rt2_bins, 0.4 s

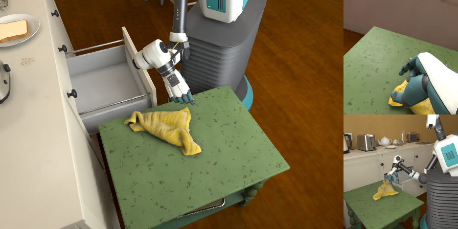R 503 64 650, -31 29 -90, 67 74 1, 25, tips 15 19 124, 16 74 126, 7 44 74, -10 40 66, -21 39 60. Camera 1096 311 1383, -53 -29 -80, -48 88 0

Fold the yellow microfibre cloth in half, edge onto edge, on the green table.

0 128 128 100 129 131 128 188 128 128 128 128 128 128 128 128 128 128 128 128 128 128 128
